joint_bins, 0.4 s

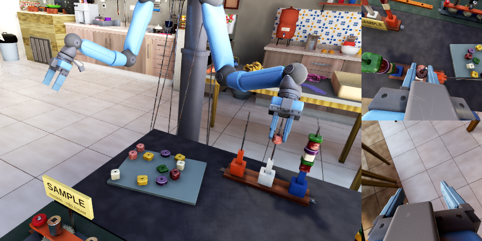R joints 0 17 99 0 -81 0, 651 -216 188, 58 0 -82, 0 -100 0, 94. L joints 75 22 90 34 -89 -54, 341 713 195, 63 17 -76, 25 -97 0, 29. Torso joints 698. Base. Camera 1034 890 536, -69 -58 -43, -66 75 6

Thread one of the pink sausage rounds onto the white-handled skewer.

128 128 128 128 128 128 255 128 123 98 130 157 109 70 128 128 128 128
